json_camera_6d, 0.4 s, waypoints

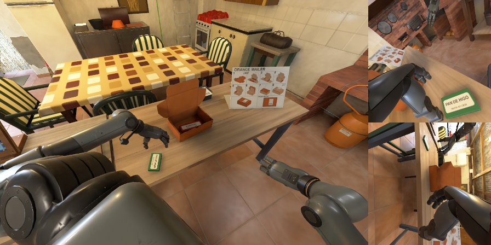R 371 198 557, 37 12 92, -83 -41 38, 59, tips 17 9 123, 27 84 125, 6 85 125, -16 85 121. L -139 115 684, 1 70 72, -98 14 -12, 83, tips 17 3 124, 28 -96 125, 6 -96 125, -17 -96 121. Base. Head 40 46. Camera 681, 0 -70 -71
{"right": {"position": [0.371, 0.198, 0.557], "rotation": [-0.425, 0.904, 0.055, -0.827, -0.412, 0.382], "gripper": 0.059, "thumb": [0.017, 0.009, 0.123], "index": [0.027, 0.084, 0.125], "middle": [0.006, 0.085, 0.125], "ring": [-0.016, 0.085, 0.121]}, "left": {"position": [-0.139, 0.115, 0.684], "rotation": [0.183, 0.705, -0.685, -0.983, 0.139, -0.120], "gripper": 0.083, "thumb": [0.017, 0.003, 0.124], "index": [0.028, -0.096, 0.125], "middle": [0.006, -0.096, 0.125], "ring": [-0.017, -0.096, 0.121]}, "base": [0.000, 0.000, 0.000], "head": [0.705, 0.796]}

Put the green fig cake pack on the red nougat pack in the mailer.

{"right": {"position": [0.371, 0.198, 0.557], "rotation": [-0.425, 0.904, 0.056, -0.827, -0.412, 0.382], "gripper": 0.059, "thumb": [0.017, 0.009, 0.123], "index": [0.027, 0.085, 0.124], "middle": [0.006, 0.085, 0.125], "ring": [-0.016, 0.085, 0.121]}, "left": {"position": [-0.158, 0.161, 0.668], "rotation": [-0.027, 0.716, -0.697, -1.000, -0.015, 0.024], "gripper": 0.082, "thumb": [0.017, 0.003, 0.124], "index": [0.028, -0.096, 0.125], "middle": [0.006, -0.097, 0.125], "ring": [-0.017, -0.097, 0.121]}, "base": [0.000, 0.000, 0.000], "head": [0.705, 0.796]}
